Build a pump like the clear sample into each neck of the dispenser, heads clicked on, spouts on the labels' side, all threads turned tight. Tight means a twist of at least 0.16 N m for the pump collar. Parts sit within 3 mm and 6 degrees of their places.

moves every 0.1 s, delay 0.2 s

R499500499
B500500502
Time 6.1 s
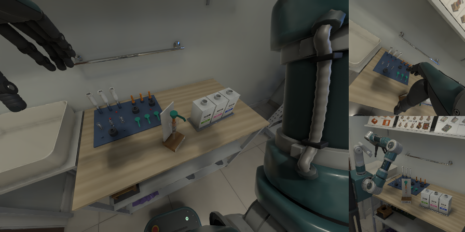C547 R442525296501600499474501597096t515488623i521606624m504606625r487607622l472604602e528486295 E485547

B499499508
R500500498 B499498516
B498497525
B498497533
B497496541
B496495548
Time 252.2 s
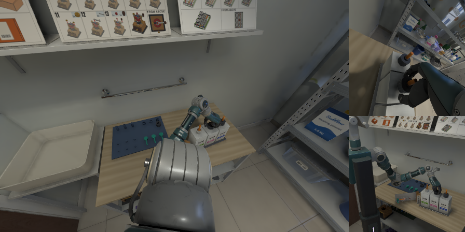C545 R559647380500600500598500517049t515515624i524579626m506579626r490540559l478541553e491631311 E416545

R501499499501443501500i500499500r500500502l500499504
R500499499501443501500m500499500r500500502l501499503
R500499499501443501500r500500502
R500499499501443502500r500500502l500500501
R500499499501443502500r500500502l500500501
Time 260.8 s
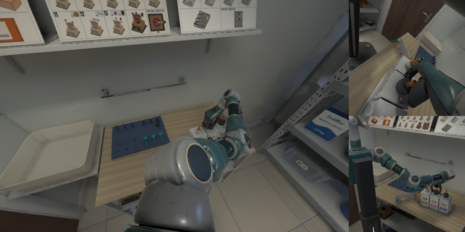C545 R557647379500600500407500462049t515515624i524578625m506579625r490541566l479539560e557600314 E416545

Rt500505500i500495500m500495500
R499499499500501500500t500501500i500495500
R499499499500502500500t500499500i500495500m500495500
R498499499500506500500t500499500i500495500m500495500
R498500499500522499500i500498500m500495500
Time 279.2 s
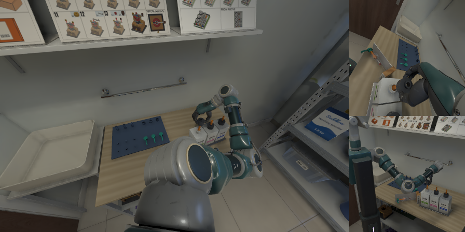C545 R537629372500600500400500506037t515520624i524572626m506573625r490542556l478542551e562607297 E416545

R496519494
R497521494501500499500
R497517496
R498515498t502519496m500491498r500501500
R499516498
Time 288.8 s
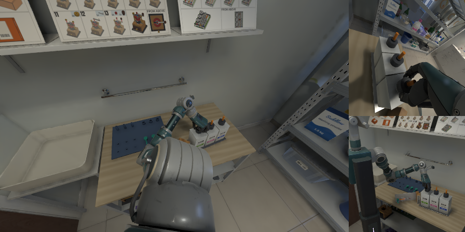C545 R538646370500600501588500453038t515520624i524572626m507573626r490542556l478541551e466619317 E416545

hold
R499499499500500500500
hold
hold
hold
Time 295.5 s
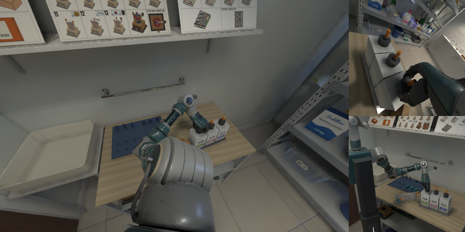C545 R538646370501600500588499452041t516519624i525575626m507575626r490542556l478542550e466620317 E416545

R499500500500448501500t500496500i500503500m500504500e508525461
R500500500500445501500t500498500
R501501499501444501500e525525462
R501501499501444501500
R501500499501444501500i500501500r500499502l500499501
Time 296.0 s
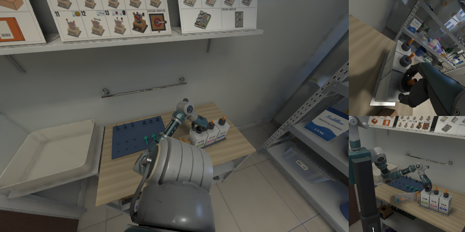C545 R537647371500600499593500536048t515516624i525578626m507579626r490542556l478542550e471631298 E416545

R501499499501444501500i499501500m500499500r500499503l501498505e552517476
R501499499501444502500r500499507l501499504
R501499498500445502500r500499506l501499506
R501500498500445502500i500499499
R500500499500444502500r500500502l500499504
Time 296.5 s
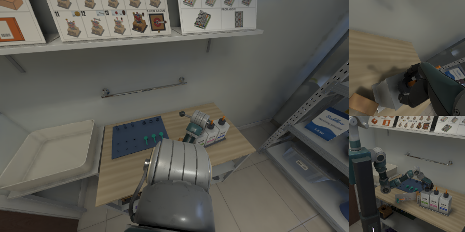C545 R537646371501600500529500596048t515516624i524579626m507578626r490541561l478540555e497639287 E416545

R500499499501444502500r500500502l500500502e558490508
R500498499501444502500r500500502
R499498499500444502500e550481520
R499498500500444501500e558474519
R499498500500444501500e571462515
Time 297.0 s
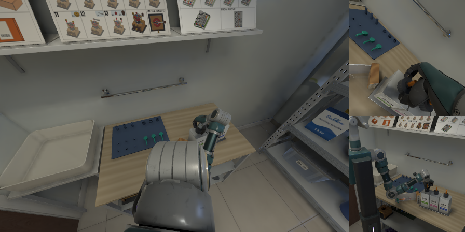C545 R536647370501600500428500569047t515516624i524578625m507578626r490540566l478539559e526634290 E416545

R500499498499448501500t499500500e571454514
R501499498499467501500e545465512
hold
hold
hold
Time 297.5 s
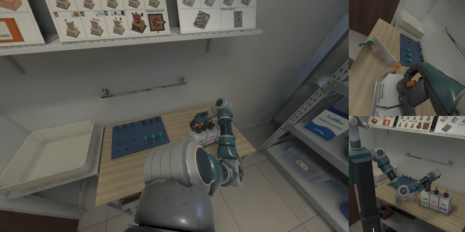C545 R536647370500600500400500507048t515515624i524578625m507578626r490540566l478539559e551619294 E416545

Rt500503500i500498500m499496499e503497502
R500500499500501500500t500505500i500495500m499494499
R500500499500502500500i500496501e504496500
R499499499500505500500t500499500i500496500m500496500
R499500499500522500500t500499500i500496500m500501500
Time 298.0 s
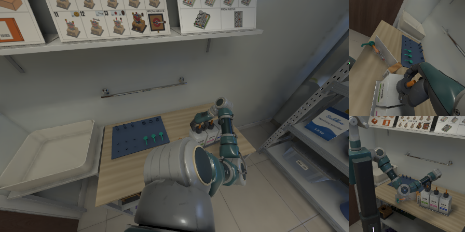C545 R536647370500600500400500508041t515518624i524574625m506574625r490540566l478539559e552618294 E416545

R499500499500541499500i500495500
R500500498500552499500t501505500i499499500m500498500e476525467
R500500499500555499500t501512499i499496499m500494499r500500498l500500498
R500501500500556499500t502518497i498492498m500490498r500500497l501500497e464525474
R500501500500556499500t501517496i498491498m500490497r500500497
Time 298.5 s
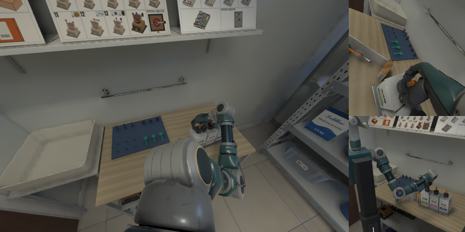C545 R536647370500600499428501570039t515519624i524573625m506574625r490540565l478539559e544627281 E416545

R501501500500556499500t501518496i498489498m500488497r500500497l501501497e454522488
R501501500500555499500t500518496m500489497r500500497
R501501499500555499500r500500497l500500498e445517507
R501501499500556498500i499490498r500501497l500500498
R500501499499556498500
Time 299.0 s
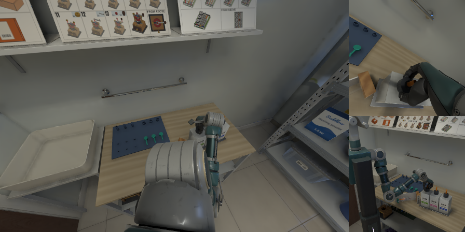C545 R537647371499600500510500600037t516520624i524572625m506573625r490540561l479540555e520638276 E416545

R500501499499556498500r500501498l500501498
R501501498499556499500
R501500498499556499500
R500500499499556499500r500501498l500501499e446482549
R500500499499555499500e441472555
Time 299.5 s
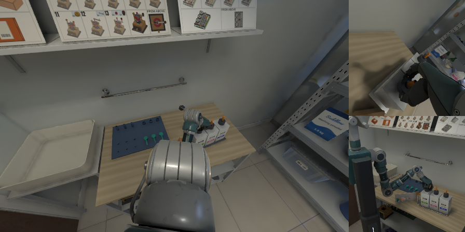C545 R538647371499600501589500545037t515520624i525571625m506573625r490541558l478541552e493638291 E416545

R500500499499555499500e439458562
R499500499498552499500e448449563
R499499499498533499500e470462543
hold
R499499498500502500500
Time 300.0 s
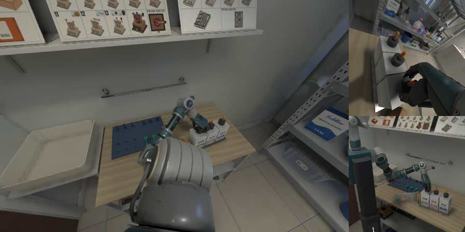C545 R538647371500600500588500453037t515520624i525572625m506573626r490542556l478542551e466619318 E416545

R499500498500500500500
hold
R500499499500500500500
hold
hold
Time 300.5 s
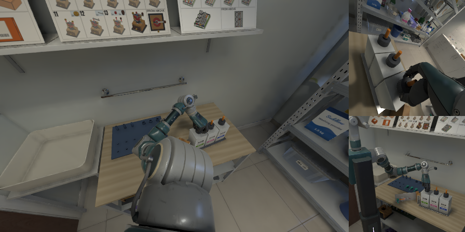C545 R538647370500600500585500448037t515520624i525572626m506573626r490542556l478542551e466618318 E416545

hold
R499500499500498500500t500515497i498491498m500490497r499501500
R499500499500497501500t500506499i499496499m500496499r500501500
R499500499500497501500t500499500i500501500m500501500r500499500
R499500499500494500500i500501500m500501500r500499500
R499500499500477500500t499498500i500501500m500502500
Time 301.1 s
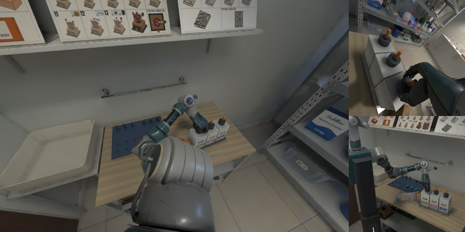C545 R538647370500600500586500450039t516519624i525573626m506574626r490542556l478542551e466619318 E416545

R500500499500459501500t499498500i500501500m500502500
R500500499500448501500t500496500i500504500m500504500e506525461
R500500499500445501500t500497500i499504500r500498503l500500503
R500501499501444501500m500501500r500499506l501498505e524525461
R501500499501444501500i499501500r500499504l500499503
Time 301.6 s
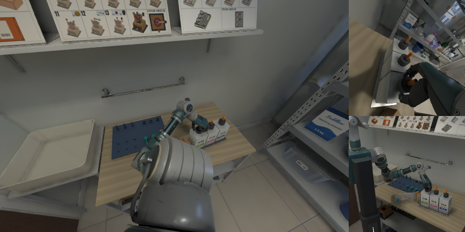C545 R538647371500600499597501526049t515515624i525579626m506579626r490540558l478542553e468628303 E416545

R502500499501444501500r500500502l501498504
R501499499501444501500i500499500r500500502e553519475
R501499499501444501500l501499503
R501499498501444502500r500500502l500500502
R501499498501444502500r500500502
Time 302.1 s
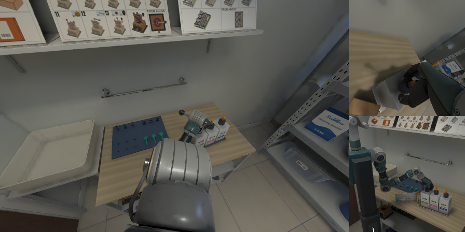C545 R537647371501600499539500592049t515515624i524579626m506579626r490540563l479539558e490638288 E416545

R500499499501444502500r500500502l500500501e561496502
R500498499501444502500r500500502
R500498499500444502500e554486515
R500498499500444501500
R499498500500444501500e566473514
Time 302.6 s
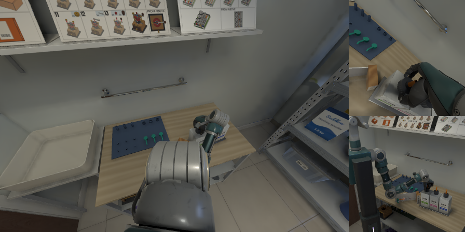C545 R537647370501600500443501582049t515515624i524578626m506579626r490540566l479539560e520636288 E416545

R499498499500444501500e579460510
R501498498500448502500t500501500e574452513
R501498498500467502500e544465513
R499499499499487501500
hold
